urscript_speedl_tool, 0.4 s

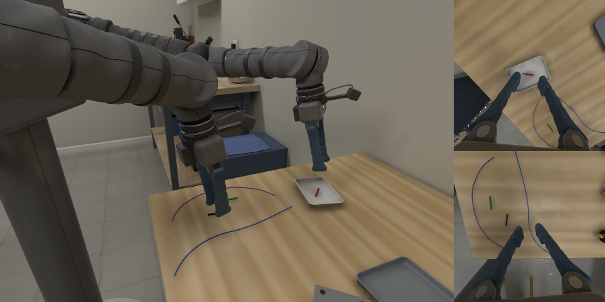R -26 327 466, 16 98 8, 46 0 -89, 29. L 236 316 627, 22 97 -10, -44 0 -90, 42. Camera 418, -1 41 91, 100 2 0

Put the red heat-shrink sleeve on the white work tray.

speedl(in_tool([0.001, -0.001, -0.027, 0.00, 0.00, 0.00]), a=5) # right
rq_move(196) # right
speedl(in_tool([0.005, -0.001, -0.028, 0.00, 0.00, 0.00]), a=5) # left
rq_move(169) # left
